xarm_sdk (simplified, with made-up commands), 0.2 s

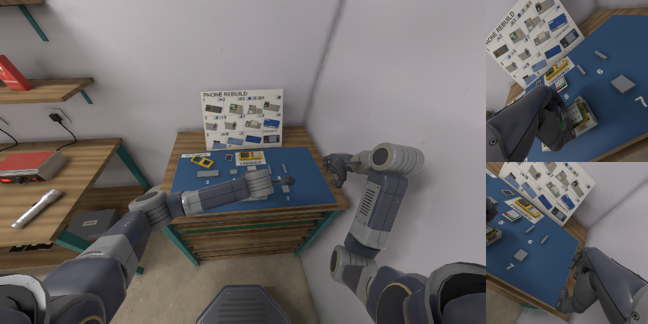R 468 -319 147, 0 1 -100, 100 6 0, 25, tips 17 19 107, 16 75 107, 6 43 74, -10 40 66, -21 39 60. L 492 -62 41, 2 -1 -100, -100 -6 -2, 4, tips 17 -33 104, 19 -60 105, 6 -44 72, -10 -41 64, -21 -39 58. Base. Camera 111 -2 608, 69 -1 -72, -2 -100 0
right.set_servo_cartesian([467.7, -318.8, 147.1, 180.0, -0.4, 93.5])
right.set_gripper_position(220)
right.move_thumb(16.6, 19.0, 106.5)
right.move_index(16.3, 74.6, 107.4)
right.move_middle(6.2, 43.2, 74.0)
right.move_ring(-10.1, 40.4, 65.7)
right.move_little(-21.5, 39.0, 59.6)
left.set_servo_cartesian([491.9, -62.3, 41.3, -179.1, -0.6, -86.8])
left.set_gripper_position(38)
left.move_thumb(17.4, -32.7, 103.6)
left.move_index(18.5, -59.9, 104.7)
left.move_middle(6.1, -43.9, 72.0)
left.move_ring(-10.0, -40.8, 64.3)
left.move_little(-21.2, -39.5, 58.1)
base.move(0.0, 0.0, 0.0)

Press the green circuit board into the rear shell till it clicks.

right.set_servo_cartesian([468.7, -319.0, 146.3, 180.1, -0.4, 93.5])
right.set_gripper_position(221)
right.move_thumb(16.6, 18.7, 106.3)
right.move_index(15.8, 74.5, 108.2)
right.move_middle(6.1, 43.2, 73.4)
right.move_ring(-10.2, 40.4, 65.8)
right.move_little(-20.9, 39.2, 59.1)
left.set_servo_cartesian([489.3, -61.7, 22.3, -180.0, -0.1, -86.9])
left.set_gripper_position(2)
left.move_thumb(18.3, -35.3, 104.1)
left.move_index(18.8, -57.1, 105.2)
left.move_middle(6.1, -43.9, 69.1)
left.move_ring(-10.0, -40.7, 61.4)
left.move_little(-21.1, -39.4, 56.6)
base.move(0.1, -0.1, 0.0)
